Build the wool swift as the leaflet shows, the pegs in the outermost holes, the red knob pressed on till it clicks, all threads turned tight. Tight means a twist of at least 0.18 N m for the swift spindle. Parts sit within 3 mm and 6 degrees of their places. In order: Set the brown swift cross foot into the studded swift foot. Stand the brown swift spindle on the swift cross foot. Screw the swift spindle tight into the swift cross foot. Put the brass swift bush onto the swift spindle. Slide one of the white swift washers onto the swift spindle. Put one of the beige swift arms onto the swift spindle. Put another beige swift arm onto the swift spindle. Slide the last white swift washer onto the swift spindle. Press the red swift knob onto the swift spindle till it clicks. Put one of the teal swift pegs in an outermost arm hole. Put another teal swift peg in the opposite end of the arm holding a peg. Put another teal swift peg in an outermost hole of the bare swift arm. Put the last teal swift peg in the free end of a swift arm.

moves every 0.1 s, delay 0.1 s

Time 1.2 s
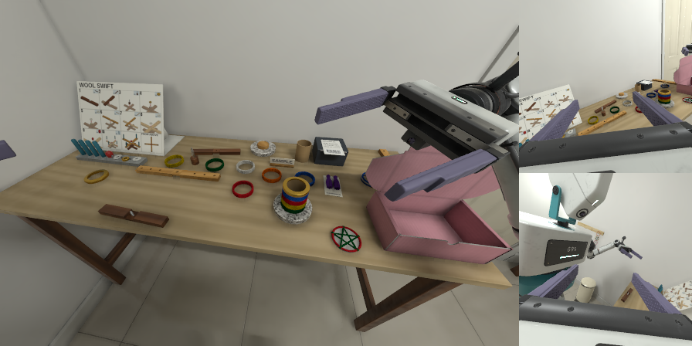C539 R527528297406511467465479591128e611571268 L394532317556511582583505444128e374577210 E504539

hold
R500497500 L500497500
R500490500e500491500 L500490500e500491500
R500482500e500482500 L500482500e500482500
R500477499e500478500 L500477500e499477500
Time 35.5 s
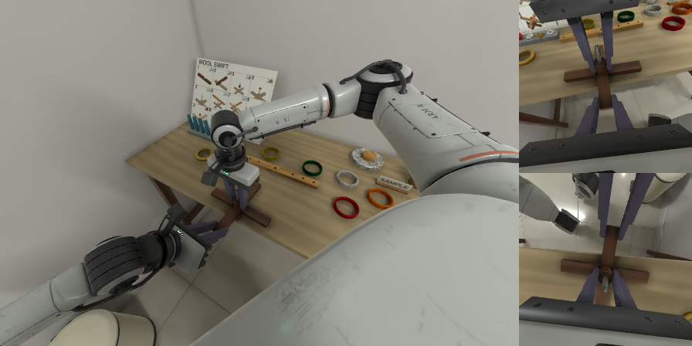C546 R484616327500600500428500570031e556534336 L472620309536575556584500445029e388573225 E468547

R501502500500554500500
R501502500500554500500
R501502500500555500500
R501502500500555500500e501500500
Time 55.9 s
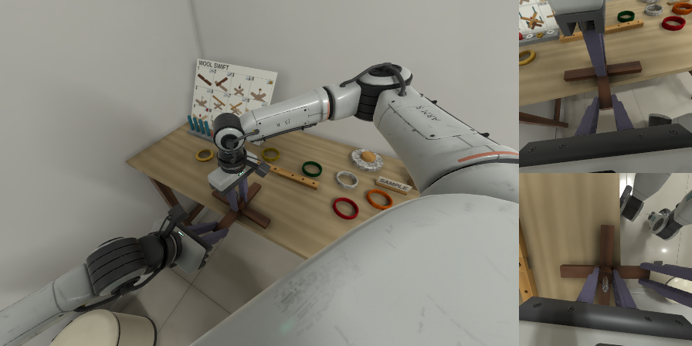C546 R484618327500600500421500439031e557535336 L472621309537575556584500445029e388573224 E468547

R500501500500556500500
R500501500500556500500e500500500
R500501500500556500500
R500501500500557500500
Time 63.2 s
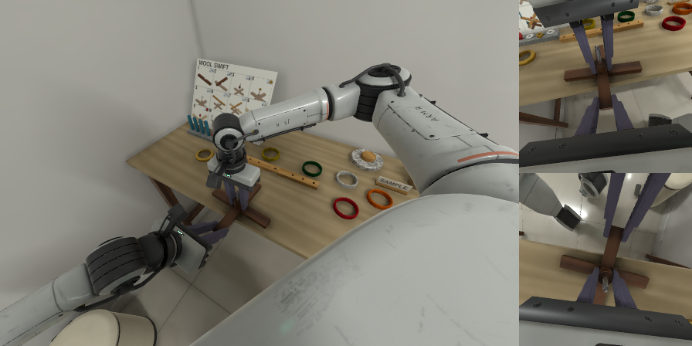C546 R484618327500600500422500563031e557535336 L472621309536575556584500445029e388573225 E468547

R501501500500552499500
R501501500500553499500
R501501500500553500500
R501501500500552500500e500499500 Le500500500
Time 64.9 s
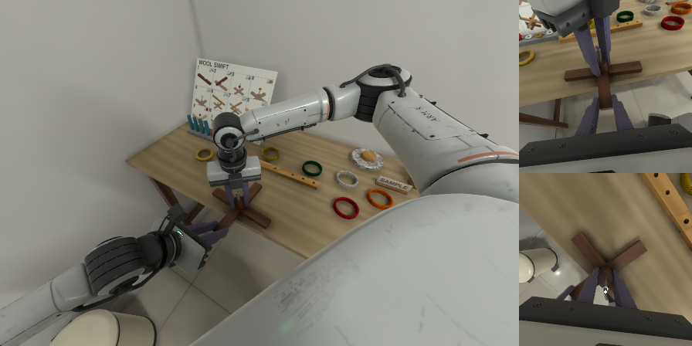C546 R484618328500600499598500518031e557536336 L472620309537575556583500445029e388573224 E468547

hold
hold
hold
R500499500 L499499500
R500494500 L497495497
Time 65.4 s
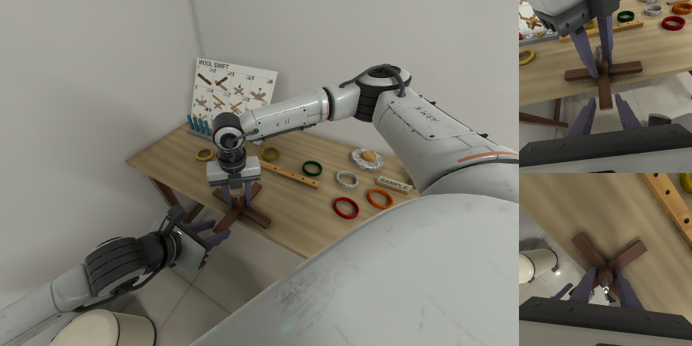C546 R484618328500600500599500517046e557536336 L472620309537575556584500445046e388573224 E468547

R500487500 L495490493
R500478500 L494486489
R500471500 L492484487
R500464500 L494488491
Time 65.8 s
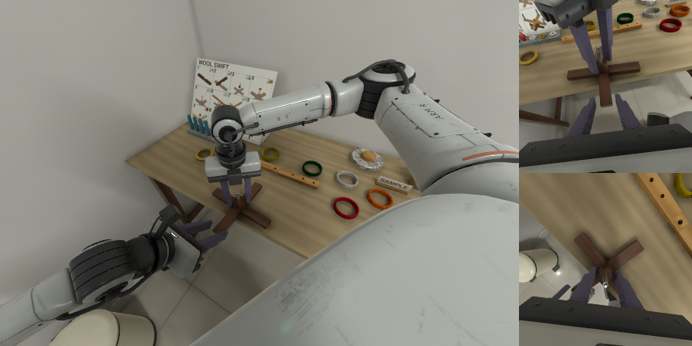C546 R484611327500600500599500517046e558532336 L469616305536574556584500445046e385570221 E468547

R499460503501499500494 L497494496
R497471518504496500500e500483498
R494485534508493501500
R492497545511490503500 L500500500
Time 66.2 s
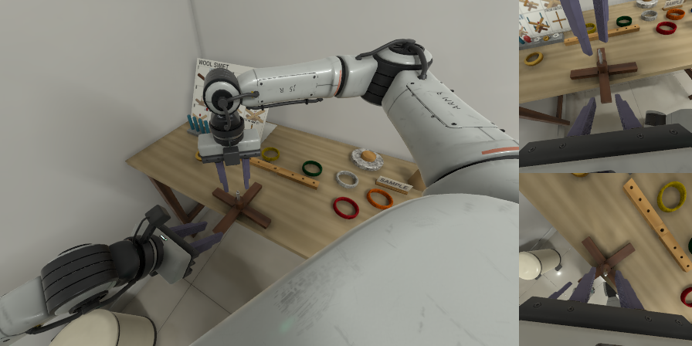C546 R483597333499600504598500521040e558525335 L468613303536575556584500445046e384569220 E468547

R491503551513489504500
R491507553513488505500
R490509553513488505500
R489510553513489506500
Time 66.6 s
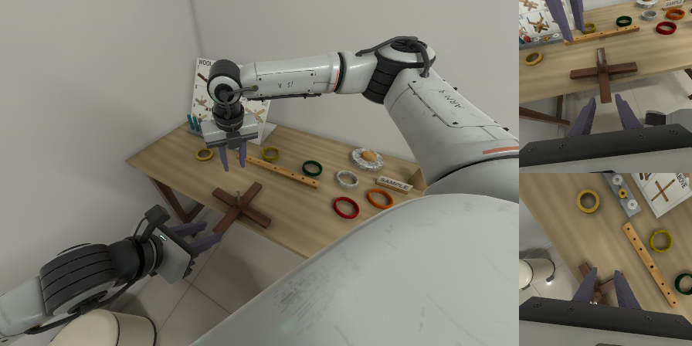C546 R479598355491597521593500538040e560527335 L468613303536575556584500445046e384569220 E468547

R489511552512489507500e507507500
R489511552512488507500
R489511552512488507500
R489512551512489508500
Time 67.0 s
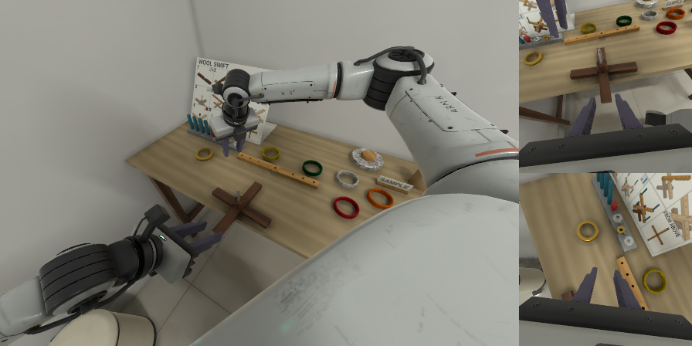C546 R475602378478591535585500553040e562531335 L468612303536575556584500445046e384569220 E468547

R489511550512489509500
R489509546510489509500
R490507540509490508500
R492505529507493506500
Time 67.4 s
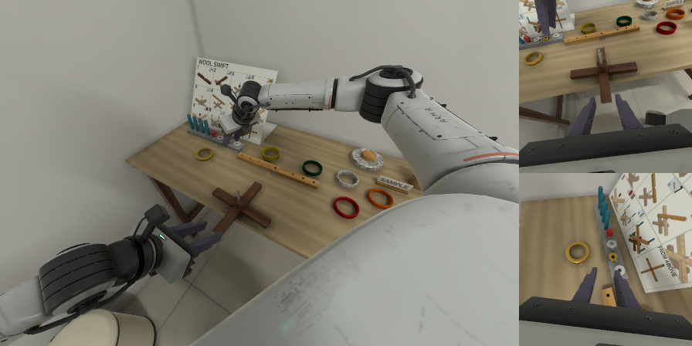C546 R470606398462582543575500566040e562539335 L468612303536575556584500445046e384569220 E468547

R495503519504496504500
R497502510502498503500
R499501504
hold
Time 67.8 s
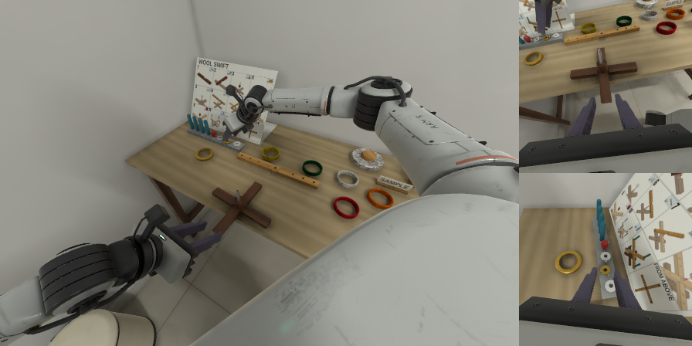C546 R468608406455577545571500571040e561541335 L468612303536575556584500445046e384569220 E468547

R500500501
hold
hold
hold
R496505503501500500500
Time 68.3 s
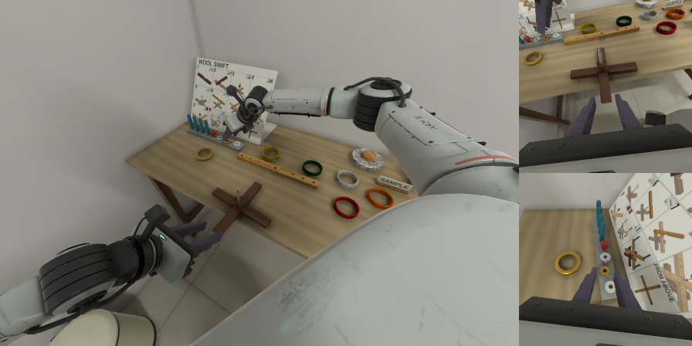C546 R468608406455577545571500571040e561541335 L468612303536575556584500445046e384569220 E468547

R492511507
R490514509500499500500
R491513509
R493512507
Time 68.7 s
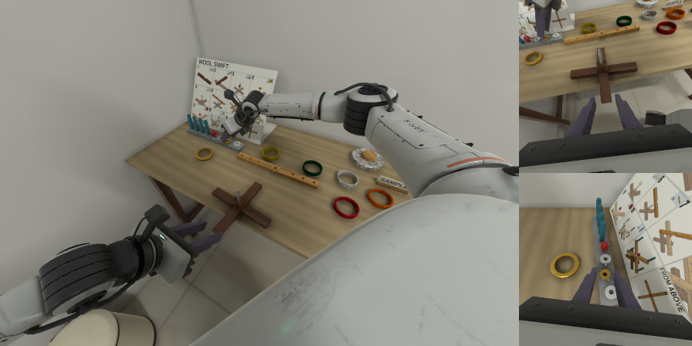C546 R465613409454577545570500571040e554545335 L468612303536575556584500445046e384569220 E468547

R495509505
R497506503
hold
hold
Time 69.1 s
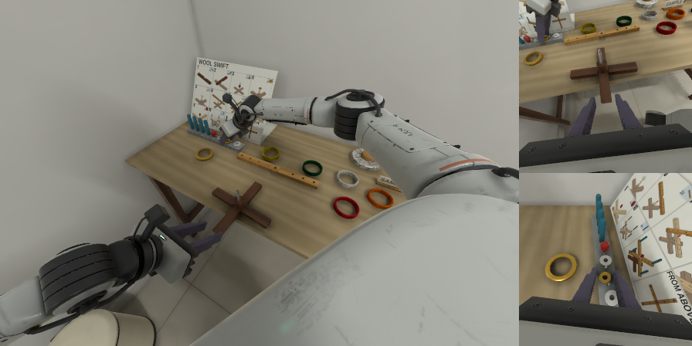C546 R463616411454577545570500571040e551547335 L468612303536575556584500445046e384569220 E468547

R500500501500500500483
hold
hold
hold
